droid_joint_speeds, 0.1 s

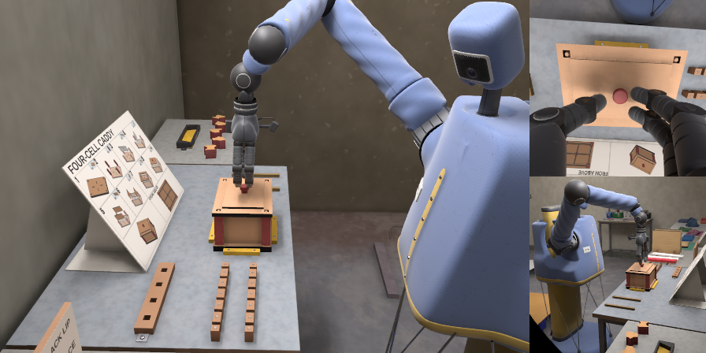R joints 135 31 -112 122 -70 32 83, 605 -88 169, 2 2 -100, -13 99 2, 32, tips 0 -27 176, 15 27 178, -15 27 178. Torso joints 457. Base. Camera 392 976 671, 13 -90 -42, -99 -15 1

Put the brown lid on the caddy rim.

[0.39, -0.08, -0.19, -0.14, 0.11, 0.35, -0.11, 0.78, 0.000, 0.000, 0.000, 0.000, 0.000, 0.000, 0.000, 0.000, 0.000, 0.012, 0.000, 0.000, 0.00]
